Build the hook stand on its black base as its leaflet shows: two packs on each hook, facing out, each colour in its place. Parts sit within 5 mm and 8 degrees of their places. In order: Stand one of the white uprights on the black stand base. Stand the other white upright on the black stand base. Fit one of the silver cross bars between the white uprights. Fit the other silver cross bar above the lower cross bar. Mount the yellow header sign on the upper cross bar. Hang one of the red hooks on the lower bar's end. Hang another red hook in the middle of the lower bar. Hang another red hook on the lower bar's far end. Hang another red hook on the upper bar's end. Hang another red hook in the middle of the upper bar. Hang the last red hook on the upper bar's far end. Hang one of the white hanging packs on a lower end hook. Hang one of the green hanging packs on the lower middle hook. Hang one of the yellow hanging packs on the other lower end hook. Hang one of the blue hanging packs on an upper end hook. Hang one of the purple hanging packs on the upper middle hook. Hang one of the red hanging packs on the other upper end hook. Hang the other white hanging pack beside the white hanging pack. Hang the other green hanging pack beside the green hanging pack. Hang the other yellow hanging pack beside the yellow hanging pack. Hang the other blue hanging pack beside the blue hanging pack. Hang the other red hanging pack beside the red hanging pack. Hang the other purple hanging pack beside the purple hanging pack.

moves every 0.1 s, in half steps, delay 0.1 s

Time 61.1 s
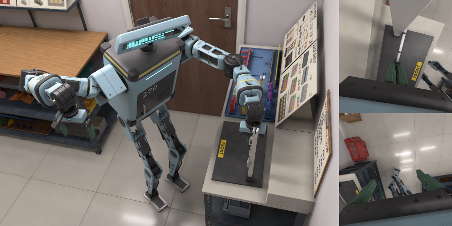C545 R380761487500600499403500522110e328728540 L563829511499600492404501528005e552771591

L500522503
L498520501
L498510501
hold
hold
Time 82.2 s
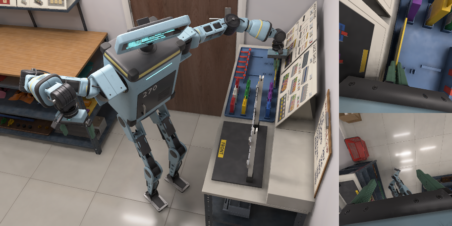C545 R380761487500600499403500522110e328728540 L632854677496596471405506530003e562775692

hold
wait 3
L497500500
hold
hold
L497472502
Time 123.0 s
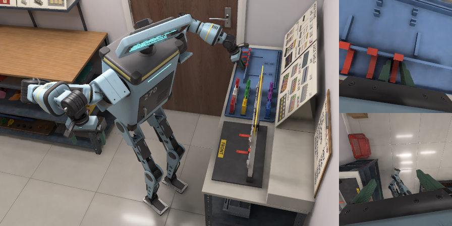C545 R392761476500600499401500511110e335728523 L586865702543589487470500405026e495786729

L500500500500500500474
hold
hold
hold
hold
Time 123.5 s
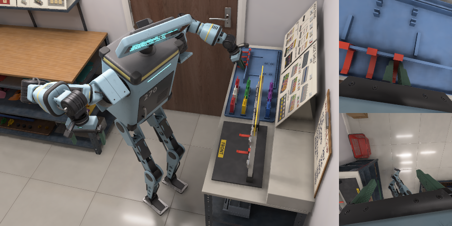C545 R392761476500600499401500511110e335728523 L586865702543589487470500405013e495786729

hold
L500472500
L499444498
L498430484e486480505
L499430466e497486502
L502440436e514490499
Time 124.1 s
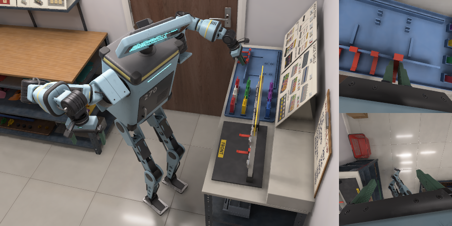C545 R392762476500600499401500511110e335728523 L586854700543589487470500405013e493783730

L502454413e532494496
L502464400e545494493
L503466395498500501500e557496489
L500468394e564500484
L499468396e568496481
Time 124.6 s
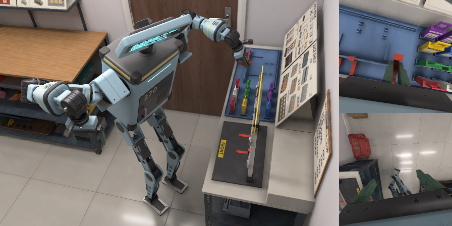C545 R392761476500600499401500511110e335728523 L587842675542590487470500405013e502781729

L499468393e577488476
L500470394e584486469
L499474393e591482458
L498480391500500503500e594476449
L497482390e595470440
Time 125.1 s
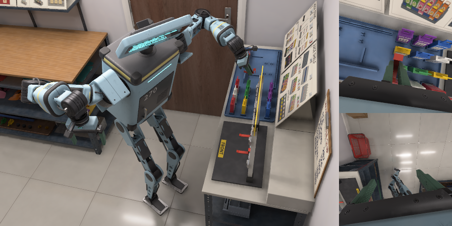C545 R392762476500600499401500511110e335728522 L587834647542590487470500405013e523778722

L491490392e594468429
L482496393500500500500
L470500395
L461498396
L455496398e568466401
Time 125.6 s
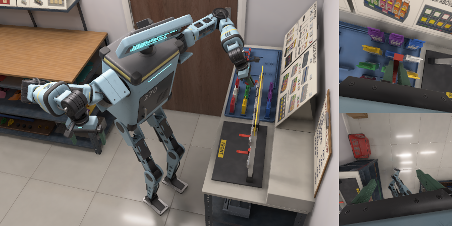C545 R392761476500600499401500511110e335728523 L583832618541590488471501404013e548770702

L452494401
L451492402
L448494402500498503500
L449492403e533476382
L447490404e523478382
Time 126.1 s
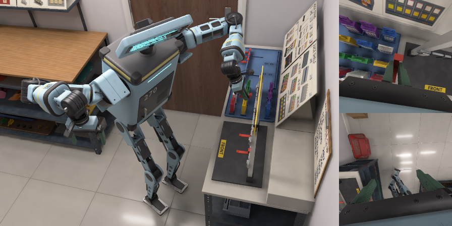C545 R392761476500600499401500511110e335728523 L570830592541591489472501404013e564762674

L447490404e513484382
L453492408e504488386
L463494415e498492401
L489500426e496496428
L518504438
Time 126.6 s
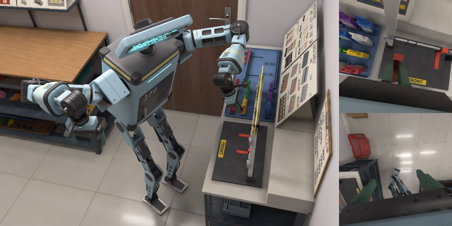C545 R392762476500600499401500511110e335728523 L559828567541591489472501404013e567758643

L532506456
L529508473498500501500
L518504487
L508500497
hold
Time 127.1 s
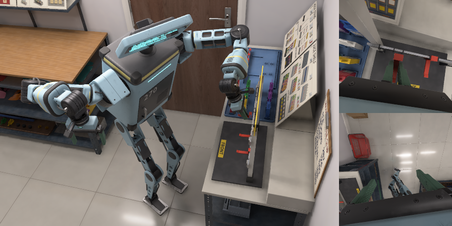C545 R392761476500600499401500511110e335728523 L565830559541591489472501404013e566759635

hold
L509506498
L516512495500500497500
L518514494
L515510494
L514506495
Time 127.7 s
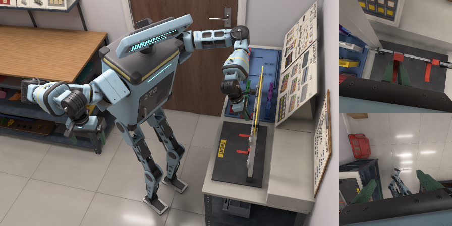C545 R392761476500600499401500511110e335728523 L568831558542590489472501404013e567760634

L513504498
L509502498
L506500498
L502502499
L502504499
